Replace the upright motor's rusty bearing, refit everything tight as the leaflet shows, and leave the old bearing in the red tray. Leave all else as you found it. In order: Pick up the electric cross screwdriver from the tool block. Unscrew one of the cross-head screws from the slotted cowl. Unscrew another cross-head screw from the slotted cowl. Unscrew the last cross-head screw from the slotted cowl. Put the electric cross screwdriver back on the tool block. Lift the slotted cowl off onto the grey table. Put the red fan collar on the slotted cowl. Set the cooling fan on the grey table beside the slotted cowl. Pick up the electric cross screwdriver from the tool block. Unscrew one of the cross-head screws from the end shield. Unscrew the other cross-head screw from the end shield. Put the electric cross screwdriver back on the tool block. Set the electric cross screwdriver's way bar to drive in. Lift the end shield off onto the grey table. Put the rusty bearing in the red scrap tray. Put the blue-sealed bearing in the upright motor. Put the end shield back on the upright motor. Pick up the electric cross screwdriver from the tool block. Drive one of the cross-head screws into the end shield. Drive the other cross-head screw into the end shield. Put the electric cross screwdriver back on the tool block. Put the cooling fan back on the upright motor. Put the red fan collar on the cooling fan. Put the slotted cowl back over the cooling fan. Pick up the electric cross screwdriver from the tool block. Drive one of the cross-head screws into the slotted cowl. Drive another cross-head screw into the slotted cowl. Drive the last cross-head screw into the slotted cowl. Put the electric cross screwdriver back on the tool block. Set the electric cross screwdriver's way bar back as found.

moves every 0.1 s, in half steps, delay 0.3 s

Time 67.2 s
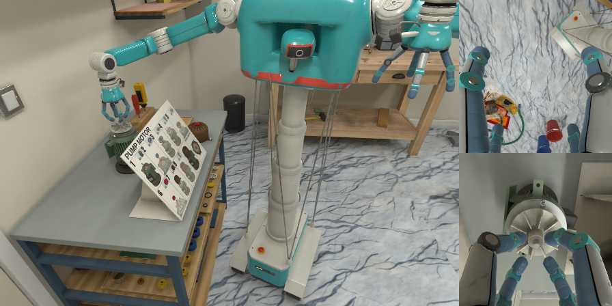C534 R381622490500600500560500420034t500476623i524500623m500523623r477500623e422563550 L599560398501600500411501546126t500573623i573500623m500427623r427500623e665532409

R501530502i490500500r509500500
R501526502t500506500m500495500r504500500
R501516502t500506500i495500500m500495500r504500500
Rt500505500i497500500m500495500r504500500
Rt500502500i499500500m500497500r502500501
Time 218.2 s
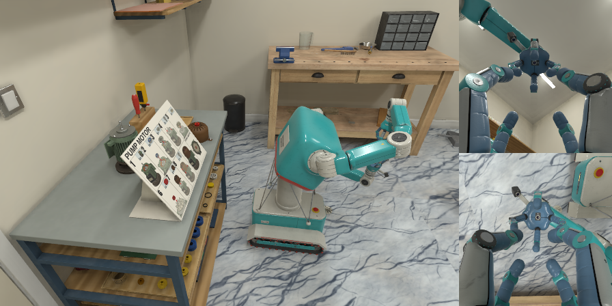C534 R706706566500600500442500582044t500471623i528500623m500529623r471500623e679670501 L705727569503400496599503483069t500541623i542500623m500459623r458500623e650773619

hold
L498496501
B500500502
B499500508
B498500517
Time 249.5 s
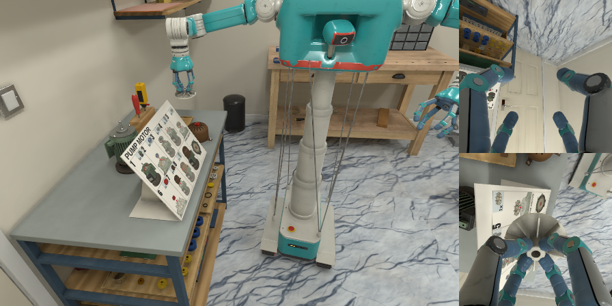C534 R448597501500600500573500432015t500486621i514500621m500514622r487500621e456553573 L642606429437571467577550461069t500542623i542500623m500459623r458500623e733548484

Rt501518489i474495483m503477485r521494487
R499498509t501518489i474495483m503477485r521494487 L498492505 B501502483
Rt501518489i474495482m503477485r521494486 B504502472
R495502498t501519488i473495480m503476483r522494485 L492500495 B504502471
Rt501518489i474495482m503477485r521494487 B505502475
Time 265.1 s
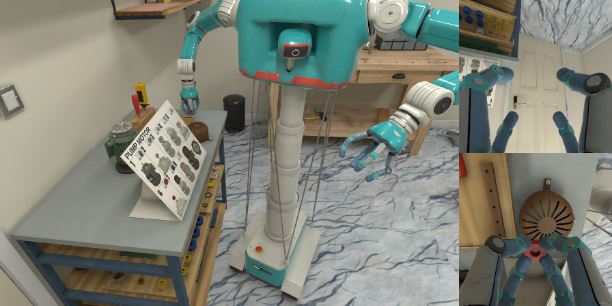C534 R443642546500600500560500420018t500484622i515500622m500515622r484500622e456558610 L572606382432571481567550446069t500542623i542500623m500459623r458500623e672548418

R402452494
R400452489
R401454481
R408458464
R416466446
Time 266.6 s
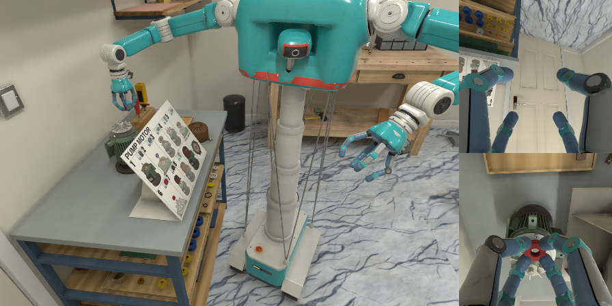C534 R384618503500600500560500420018t500484622i515500622m500515622r484500622e422555568 L571606382432571481567550446069t500542623i542500623m500459623r458500623e672548418

R495514487
R499504498t500511494i485499492m500484492r516499492
hold
hold
R501504502
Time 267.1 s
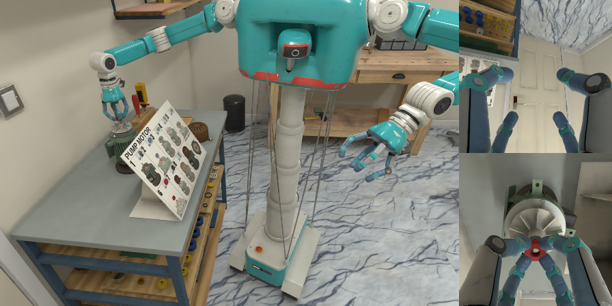C534 R381621490500600500560500420018t500484622i515500622m500515622r484500622e420562551 L571606382432571481567550446069t500542623i542500623m500459623r458500623e672548418

R501510504
R501514504i485499492m500483491r516499492
R501514502i485499492r516499492
R501514502499500498500i485499492r516499492
R501512502i484499492r516499492
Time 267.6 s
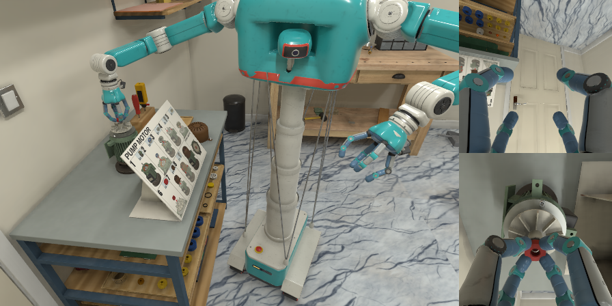C534 R381623491500600500560500420018t500484622i515500622m500516623r484500622e420563551 L571606382432571481567550446069t500542623i542500623m500459623r458500623e672548418

Ri484499492r516499492
Rt500512494i484499492r517499492
Ri484499491r517499491
Ri484499491r517499491
Ri484499492r517499492
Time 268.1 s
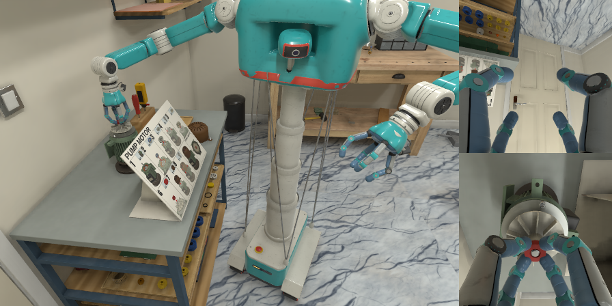C534 R381625490500600499560499420018t500484622i515500622m500516623r484500622e421564551 L572606382432571481567550446069t500542623i542500623m500459623r458500623e672548418

R501502502i484499492r517499492
R501500502i484499492r517499492
R501496502i484499492r517499491
R501494502i484499492r517499491
Ri485499492r516499491
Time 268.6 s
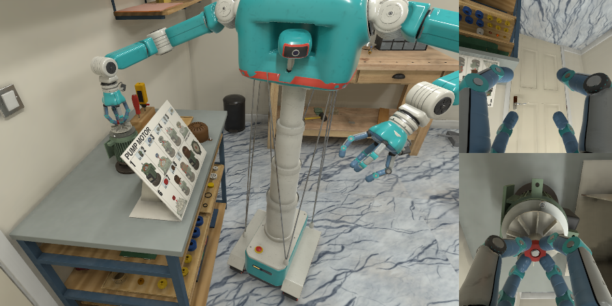C534 R381625490500600499560499420018t500484622i515500622m500516623r484500622e421564551 L572606382432571481567550446069t500542623i542500623m500459623r458500623e672548418

Ri485498492r516498492
Rt500511494i485498492r516498492
Ri485498492m499484491r516498492
Rt500508496i489499495m500488494r512499495
Rt500503498i496500498m500496498r504500498
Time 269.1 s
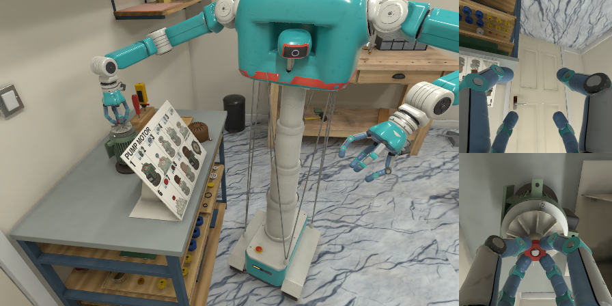C534 R381625490501600499560499420018t500484622i515500622m500516623r484500622e421564551 L571606382432571481567550446069t500542623i542500623m500459623r458500623e672548418

Rt500499500i501500500m500501500r499500500
Rt500498500i502500500m500502500r498500500
Rt500497500i503500500m500503500r497500500
Rt500496500i504500500m500504500r496500500
Rt500494500i507500500m500506500r494500500
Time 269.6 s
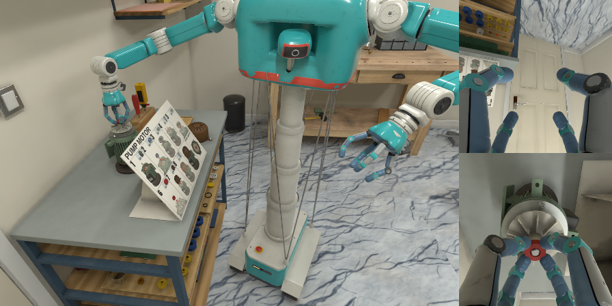C534 R381625490501600499560499420021t500483622i517500623m500517623r482500623e421564551 L571606382432571481567550446069t500542623i542500623m500459623r458500623e672548418

Rm500506500
Rr496500500
Rt500498500
hold
hold
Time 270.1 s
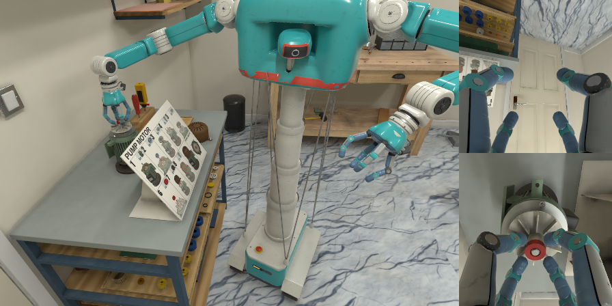C534 R381625491500600499560499420034t500477622i523500623m500523623r477500623e421564551 L571606382432571481567550446069t500542623i542500623m500459623r458500623e672548418

hold
R501496502
R501494502t500495500i506500500m500505500r495500500
R501488502t500486500i514500500m500513500r486500500
R501480504t500479500i522500500m500521500r479500500
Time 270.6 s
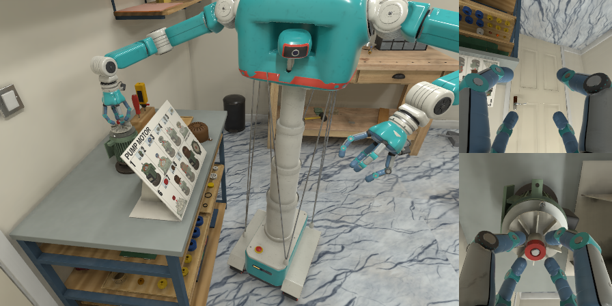C534 R381625491500600499560499420037t500475622i525500623m500525623r475500623e421564551 L571606382432571481567550446069t500542623i542500623m500459623r458500623e672548418

R505470513500502500500t500474500i526500500m500526500r473500500
R508466527500506500500t500474500i529500500m500529500r471500500
R514478548500510500500t500479501i526500500m500526500r474500500
R519490568500514500500
R523498579500518500500t500491500m500509499
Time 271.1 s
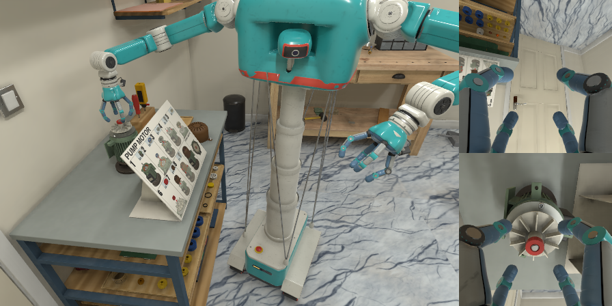C534 R381620492500600500559499419082t500451623i547500623m500547624r453500624e420562553 L571606382432571481567550446069t500542623i542500623m500459623r458500623e672548418

R523500585500520500500t500494499
R524500587499522498500
R527500588499522498500t500499500e528462575
R529502588500522500500
R532504586500522500500
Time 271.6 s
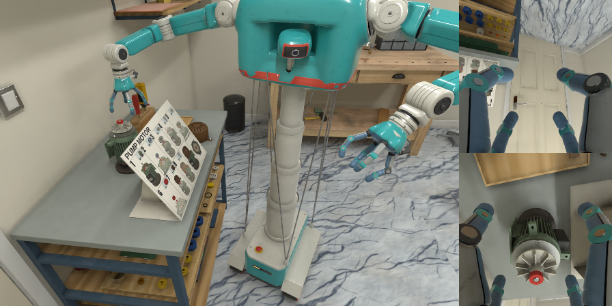C534 R387619512500600500546500411124t500431623i569500623m500568623r431500623e423554571 L571606382432571481567550445069t500542623i542500623m500459623r458500623e672548418

R542508578502522499500
R553514572501524497500
R564520562499526498500
R570524549500526500500
R575528534502524499500
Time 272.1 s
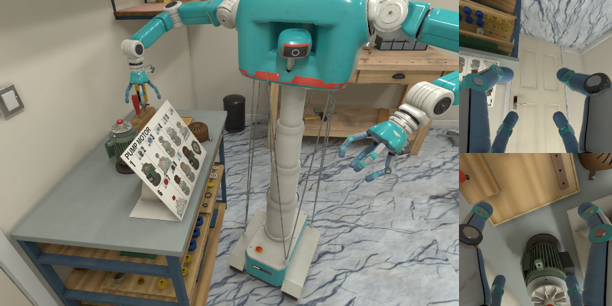C534 R396620534500600499526499403125t500431623i569500623m500569623r431500623e432544590 L571606382432571481567550445069t500542623i542500623m500459623r458500623e672548418

R581532521502522499500
R581534512500520500500
R582534508500520500500
R583534505499522498500
R583534505499522498500
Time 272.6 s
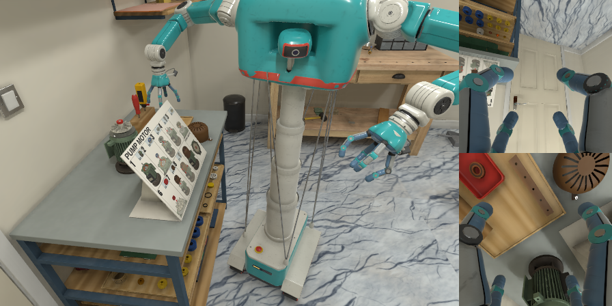C534 R416629544500600500504500400124t500431623i569500623m500569623r431500623e444545603 L571606382432571481567550446069t500542623i542500623m500459623r458500623e672548418

R581536504500520500500
R577540505500520500500
R570550504500518500500
R559560504499514498500
R541562502499510498500
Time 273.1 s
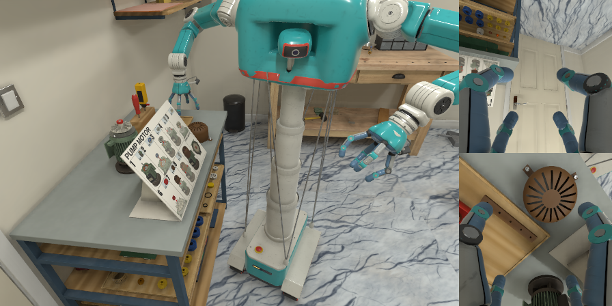C534 R439639545500600500484500401124t500431623i569500623m500569623r431500623e453553609 L571606382432571481567550446069t500542623i542500623m500459623r458500623e672548418

R524558502500506500500
R511542500
R504526500
R500512500
hold
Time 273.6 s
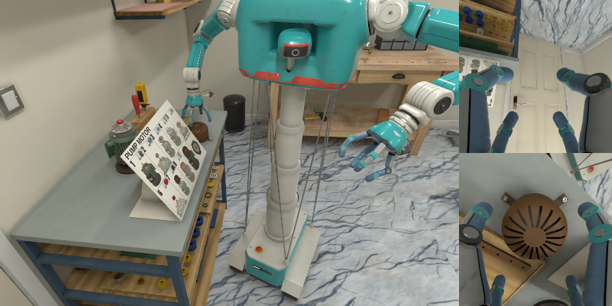C534 R451655545500600500474500403124t500431623i569500623m500569623r431500623e463567609 L571606382432571481567550446069t500542623i542500623m500459623r458500623e672548418

hold
hold
R501510502500502500500
R501526502
R498542501
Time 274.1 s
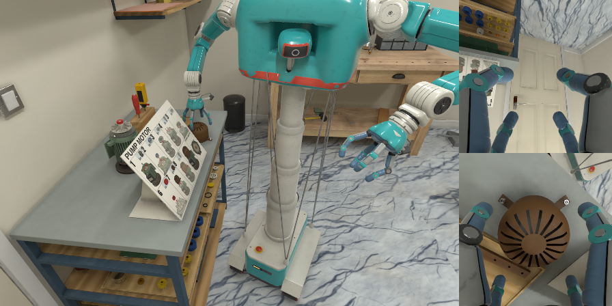C534 R451658545500600499474500403124t500431623i569500623m500569623r431500623e464570609 L571606382432571481567550445069t500542623i542500623m500459623r458500623e672548418

R496548500t500504500i496500500m500496500r503500500
R498544501t500512500i488500500m500488500r511500500
R498532501t500512500m500488500
R500518500t500509500i490500500m500490500r510500500
Rt500502500i501500500m500499500r499500500
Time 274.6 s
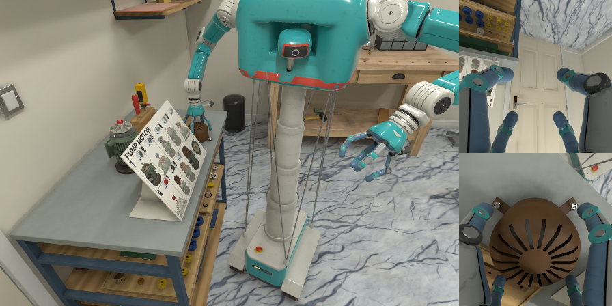C534 R450667546500600500473500404120t500433623i567500623m500567623r433500624e465575606 L571606382432571481567550446069t500542623i542500623m500459623r458500623e672548418

R501500502500502500500t500507502i482500501m500482501r517500501
Rt500520502i464500498m500463498r536500499
Rt500531499i450500491m500449491r550500492
Rm500451491
Rt500531498
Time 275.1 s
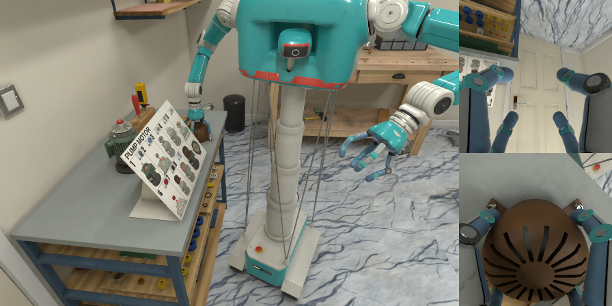C534 R450671546500600500473500404105t500440624i559500623m500559623r440500623e466578605 L571606382432571481567550445069t500542623i542500623m500459623r458500623e672548418

hold
hold
R501490502t500530498
R501480502500500500500
R500468500i453500491m500453491r547500492
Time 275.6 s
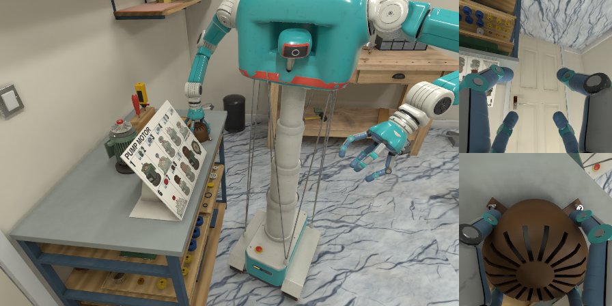C534 R450671545500600500473500404103t500441624i558500624m500558623r441500624e466578605 L571606382432571481567550446069t500542623i542500623m500459623r458500623e672548418

R500454500
R498430501t500529499i454499492m500454492r546499493e492464518
R496408500
R482398498
R463396499
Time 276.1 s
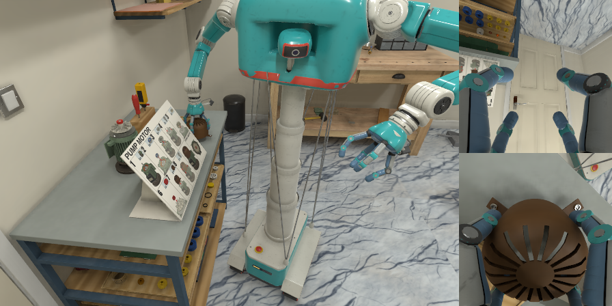C534 R450663546500600500473500404103t500441624i558500624m500558623r441500624e465574607 L571606382432571481567550446069t500542623i542500623m500459623r458500623e672548418

R442408498
R424420496t500528499i455499492r545499493
R415430496
R411436495
R407436496
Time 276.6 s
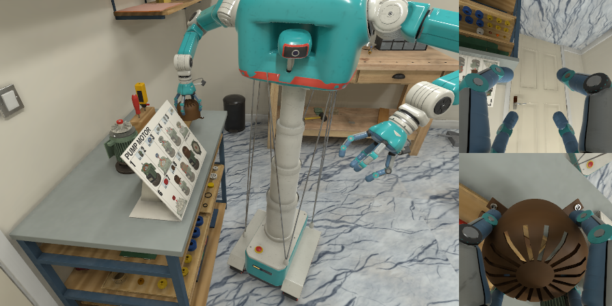C534 R440637545500600500473500404103t500441624i558500624m500558623r441500624e457556611 L571606382432571481567550445069t500542623i542500623m500459623r458500623e672548418

R406436495
R407438490503498501500i455499493m500455493r545499494
R408440483i455499493r545499494
R412444465500500500500i455499493r545499494
R419454445i455499492r545499493
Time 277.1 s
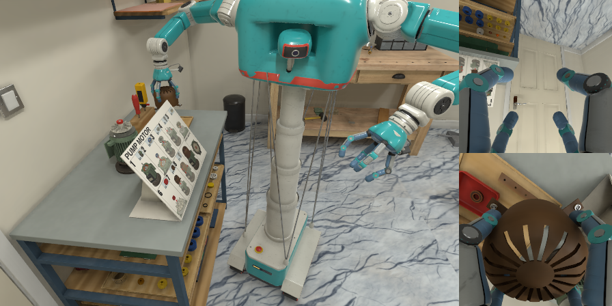C534 R415620544500600499473499404103t500441624i558500624m500558623r441500624e448545607 L571606382432571481567550445069t500542623i542500623m500459623r458500623e672548418

R435468428i455499492r545498493
R448478417i455498492r546498493
R461486419i455498492r545498493
R470492426i455498492r545498493
R476494426i455498493r545498494e473564444
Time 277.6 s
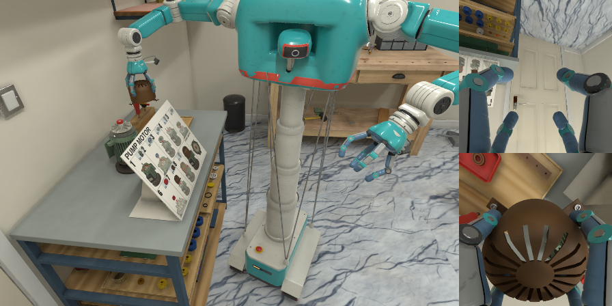C534 R394609530501600500473500404103t500441624i558500624m500558623r441500624e433539592 L571606382432571481567550446069t500542623i542500623m500459623r458500623e672548418

R476496413i455498493r545498494e473588429
R473498399i455498492r545498493e474580409
R472496397i455498492r546498493e475552400
R478500408i455498492m500454493r546498493
R486516439i455498492r545498493
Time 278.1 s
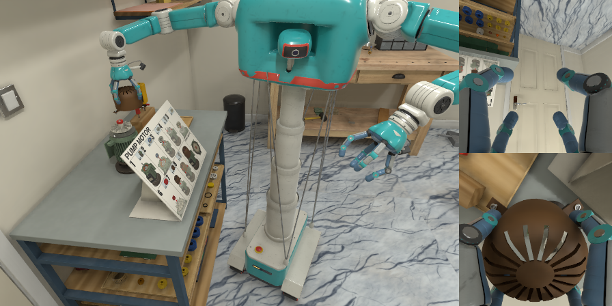C534 R385608508501600500473500404103t500441624i558500624m500558623r441500624e423548573 L571606382432571481567550445069t500542623i542500623m500459623r458500623e672548418

R493536471i455498492r545498493
R497552493i455498492r545498493
R500560500i455498492r546498493
R502550499i455498492r546498493
R502536499i455498492r546498493
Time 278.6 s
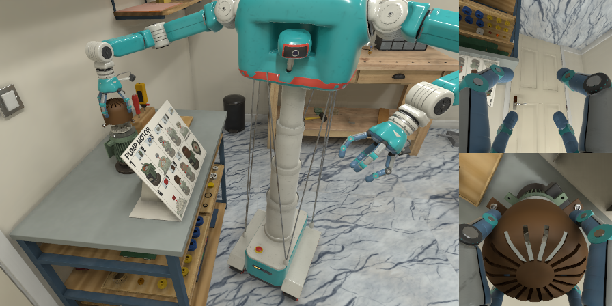C534 R381614491500600500473500404103t500441624i558500624m500558623r441500624e419558552 L571606382432571481567550446069t500542623i542500623m500459623r458500623e672548418

R501516502i455498492r546497493
Ri455497492r546497493
R501496502i455497492r546497493
Ri455497492r546497493
Ri455497492r546497493
